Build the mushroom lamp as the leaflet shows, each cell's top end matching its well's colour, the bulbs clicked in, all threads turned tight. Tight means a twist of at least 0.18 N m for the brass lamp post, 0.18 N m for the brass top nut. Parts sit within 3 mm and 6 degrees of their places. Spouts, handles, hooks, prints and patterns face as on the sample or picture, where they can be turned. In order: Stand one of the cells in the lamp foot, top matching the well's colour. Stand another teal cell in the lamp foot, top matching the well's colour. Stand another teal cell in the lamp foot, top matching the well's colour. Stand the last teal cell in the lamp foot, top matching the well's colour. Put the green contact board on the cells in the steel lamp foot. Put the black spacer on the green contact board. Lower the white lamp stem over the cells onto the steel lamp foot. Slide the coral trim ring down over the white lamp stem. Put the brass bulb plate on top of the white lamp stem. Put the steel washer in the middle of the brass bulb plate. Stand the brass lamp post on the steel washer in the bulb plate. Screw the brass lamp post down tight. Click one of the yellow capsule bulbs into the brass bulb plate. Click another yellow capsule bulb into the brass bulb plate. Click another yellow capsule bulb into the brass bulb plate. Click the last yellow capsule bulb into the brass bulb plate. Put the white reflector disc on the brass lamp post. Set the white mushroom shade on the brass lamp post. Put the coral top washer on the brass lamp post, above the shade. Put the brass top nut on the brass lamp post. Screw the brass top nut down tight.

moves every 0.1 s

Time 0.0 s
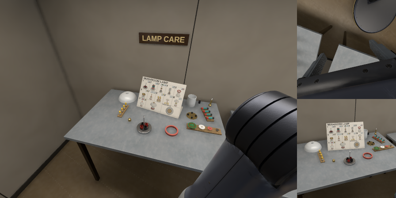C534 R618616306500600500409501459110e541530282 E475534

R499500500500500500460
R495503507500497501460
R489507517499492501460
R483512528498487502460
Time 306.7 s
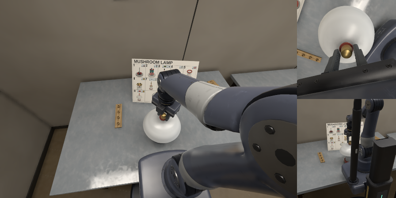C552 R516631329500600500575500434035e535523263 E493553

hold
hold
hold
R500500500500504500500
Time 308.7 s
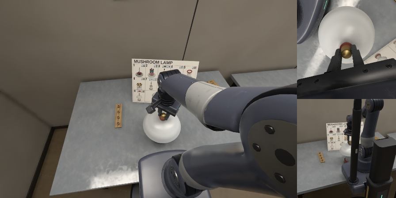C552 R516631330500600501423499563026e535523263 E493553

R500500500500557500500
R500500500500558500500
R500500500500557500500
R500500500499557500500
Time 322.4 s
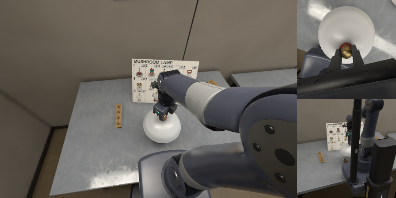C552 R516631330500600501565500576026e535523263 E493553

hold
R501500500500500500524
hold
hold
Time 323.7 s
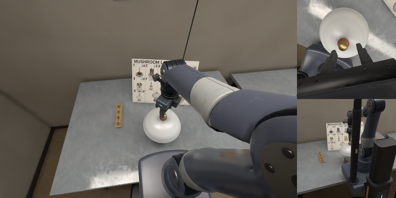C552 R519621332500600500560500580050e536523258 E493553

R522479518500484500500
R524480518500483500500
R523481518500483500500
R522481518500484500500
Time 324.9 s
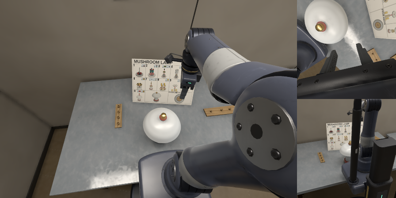C552 R536606345500600500521500598050e533523264 E493553

hold
hold
hold
hold
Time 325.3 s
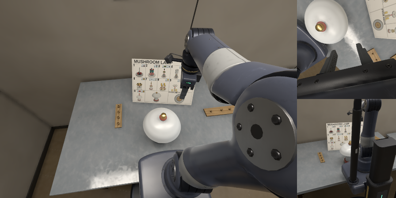C552 R536606345500600500521500598050e533523264 E493553

done
